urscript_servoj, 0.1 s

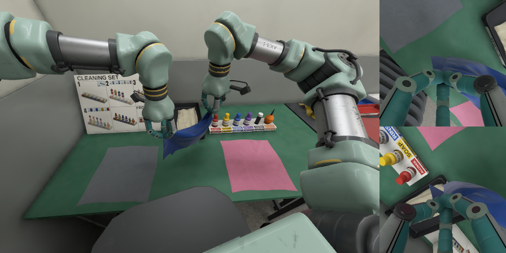R joints 108 45 -83 110 -127 132 96, 461 -229 219, 11 -6 -99, -21 97 -8, 0, tips 0 -5 146, 8 0 147, -2 7 145. L joints 120 8 -102 100 -92 97 39, 416 -27 189, 1 3 -100, 96 -29 0, 0, tips 0 7 144, 5 -2 145, -10 -5 144. Torso joints 266. Base. Head -17 43. Camera 105 -26 506, 70 -22 -69, -30 -96 0
servoj([1.8848, 0.7794, -1.4486, 1.9248, -2.2090, 2.3020, 1.6758]) # right
rq_move(255) # right
set_thumb([0.000, -0.005, 0.146]) # right
set_index([0.008, 0.000, 0.147]) # right
set_middle([-0.002, 0.007, 0.145]) # right
servoj([2.0857, 0.1471, -1.7742, 1.7393, -1.6084, 1.6905, 0.6837]) # left
rq_move(255) # left
set_thumb([0.000, 0.007, 0.144]) # left
set_index([0.005, -0.002, 0.145]) # left
set_middle([-0.010, -0.005, 0.144]) # left
set_torso([0.266])
set_base([0.000, 0.000, 0.0000])
set_head([-0.3002, 0.7500])

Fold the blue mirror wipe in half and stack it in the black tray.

servoj([1.8692, 0.7914, -1.4087, 2.0195, -2.1898, 2.3575, 1.8280]) # right
rq_move(190) # right
set_thumb([0.000, 0.020, 0.129]) # right
set_index([-0.027, -0.015, 0.117]) # right
set_middle([0.025, -0.014, 0.119]) # right
servoj([2.0872, 0.1520, -1.7752, 1.7945, -1.6136, 1.6852, 0.6310]) # left
set_thumb([0.000, 0.000, 0.141]) # left
set_index([-0.008, 0.005, 0.137]) # left
set_middle([0.002, 0.001, 0.137]) # left
set_base([0.000, 0.000, -0.0001])
set_head([-0.3016, 0.7498])
